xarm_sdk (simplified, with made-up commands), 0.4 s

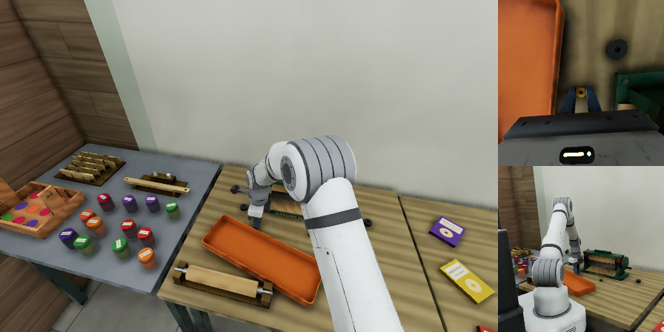R 497 398 16, -1 0 -100, 98 22 -1, 19. Camera 0 188 728, 69 34 -63, 44 -90 0
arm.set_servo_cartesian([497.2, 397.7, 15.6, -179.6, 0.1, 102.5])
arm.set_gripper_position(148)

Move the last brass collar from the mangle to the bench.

arm.set_gripper_position(300)
